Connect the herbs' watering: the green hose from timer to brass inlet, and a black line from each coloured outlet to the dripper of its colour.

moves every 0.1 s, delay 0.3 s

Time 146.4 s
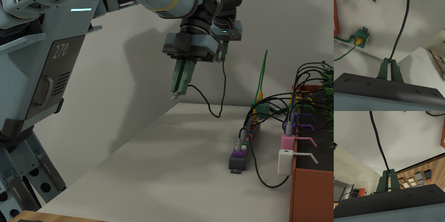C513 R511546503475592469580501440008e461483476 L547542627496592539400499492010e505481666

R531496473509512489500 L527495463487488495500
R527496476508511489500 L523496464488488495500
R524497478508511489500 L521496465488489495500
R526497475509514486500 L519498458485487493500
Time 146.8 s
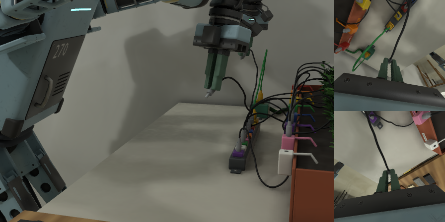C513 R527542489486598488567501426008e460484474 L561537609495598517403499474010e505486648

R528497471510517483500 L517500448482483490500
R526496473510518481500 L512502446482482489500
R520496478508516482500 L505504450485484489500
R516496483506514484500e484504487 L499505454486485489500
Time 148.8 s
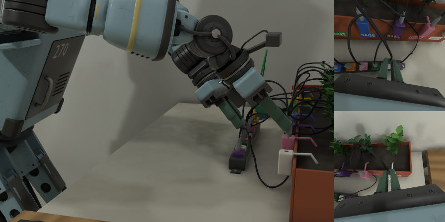C513 R555555461567574497496500400008e442499460 L544573530558574466449500414010e498505620

hold
L500501500
hold
hold
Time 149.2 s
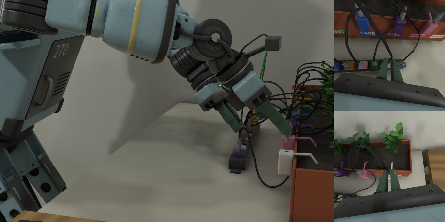C513 R555556461567574497496500400008e442500460 L544574530558574466449500414010e498506620

R500504499 L500505501
R500509499 L500511501
R500511499 L500512500
R501510500 L500510499
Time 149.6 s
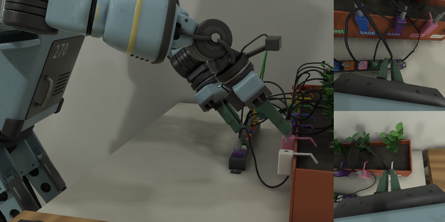C513 R555557460567574497496500400008e442500460 L544575530558574466450500414010e498506620

R500511500 L500511500
R500511500 L501511500
L501508500
hold
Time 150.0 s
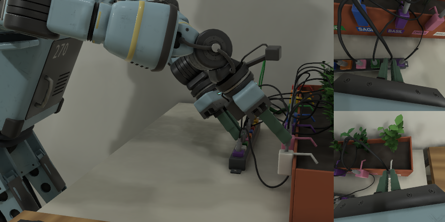C513 R555561460567574497496500400008e443502460 L544580530558574466450500414010e498510619

hold
R500512500500508502500 L501512500501508501500
R500517500500516502500 L501517500501515501500
R501519500501518502500 L501519500501518501500e505506512
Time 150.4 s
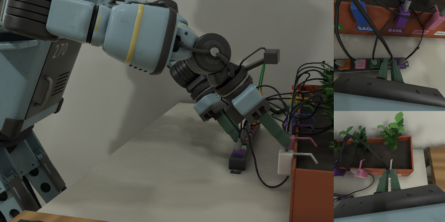C513 R555562460568574497496500400008e443502460 L544580530558574466450500414010e498511619

R501521500502515503500 L501520500502516502500e503506508
R501519500501503503500 L501519500502503502500e498508499
R501520500501489504500 L501520500503490502500e493511488
R501520499501482504500 L501520499503483503500
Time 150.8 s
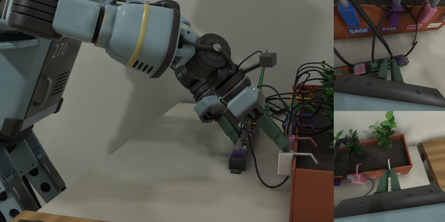C513 R555563460566572481473500404008e446502461 L544582530550572452431500428010e500511624

R501519499501483504500 L500519499503483504500
R501514499500489504500 L500514500503489504500e494513490
R500508499e502498501 L500508500e498509499
R500503500 L500503500
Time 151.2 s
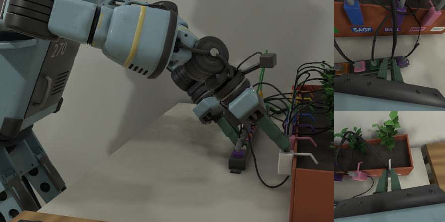C513 R555563460569572494492500400010e444503460 L544582530559571463446500416011e498513620

R500499500 L500498500
R500498500 L500497501
hold
hold
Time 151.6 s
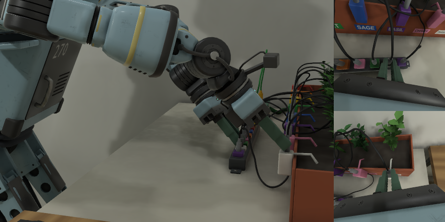C513 R555563460567574497496500400011e443502460 L544582530558574466449500414011e498514620

R500498500500500500500
hold
hold
R499498500500500499513 L499497501500500500513
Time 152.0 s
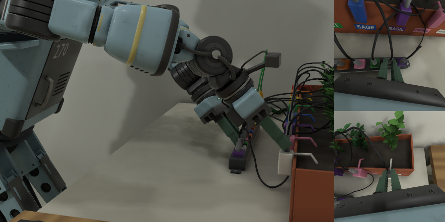C513 R555563460566575497496500400011e444502460 L544582530558575466449500414011e498514620

hold
hold
R499503500
hold
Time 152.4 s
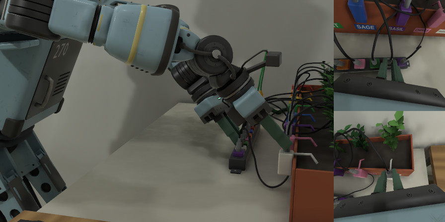C513 R555562460567574497496500400024e443501460 L545581530558574466449500414024e498513620

R497497500 L497498501
R493489501 L493489504
R487478502 L488478507
R480470504 L482469510
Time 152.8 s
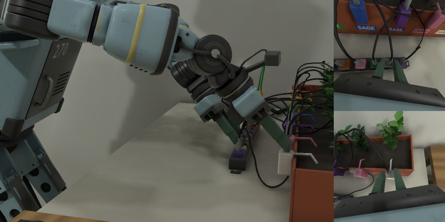C513 R554562460567574497496500400024e443501460 L544581531558575466449500414024e498513620

R475461506 L477460513e509468518
R472456509500500501500e471486491 L473454515e507463519
R475461510e476488493 L476460514500499500500e504469516
R482472508e483493496 L483471510e502479512
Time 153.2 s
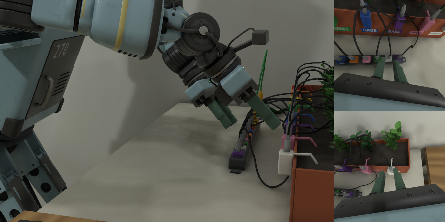C513 R546549462567574497496500400024e433497456 L537567535558574466449500414024e502502627

R490487504 L490485506e501489506
R497495501 Le500494503
hold
R501500500
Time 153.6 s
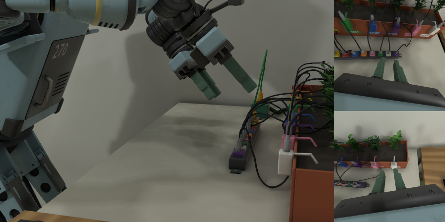C513 R538536465567574497496500400024e425494454 L528554540558574466450500414024e503492633

hold
R500500500
L500499501
L503494505
L506488512
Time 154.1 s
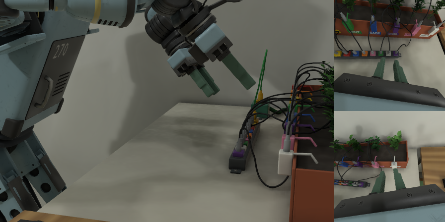C513 R538536465567575497496500400024e425494454 L528554540558574467450500413024e503492633

L509482520
L514477528
L518475535e504484538
L521476539e502484540
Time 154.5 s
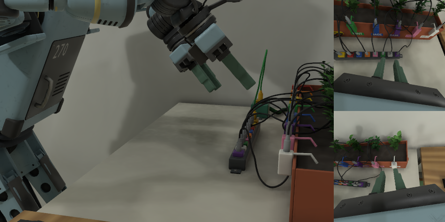C513 R538536465567575497496500400024e425494454 L531549545558574467450500413024e504489638

L523477541500499501500e500487542
L524478543500498501500e498488540
L524482544500497500500e496490541
L525484544500496500500e496494537
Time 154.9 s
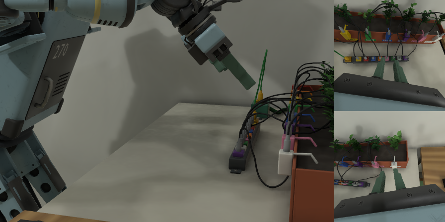C513 R538535465567574497496500400024e425493454 L540538561558574467450500413024e505483656

L527482544500496500500e494496536
L527487544500496500500e493499532
L528487544500495500500e492498530
L528488544500495500500e492499527
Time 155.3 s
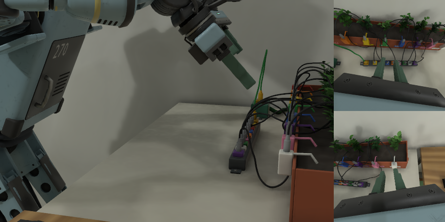C513 R538535465567574497496500400024e425493454 L551530581560574470455500411024e503480673

L529488544500495500500e492501525
L531489544500495500500e492500522
L532491543500494500500
L533491541500494500500
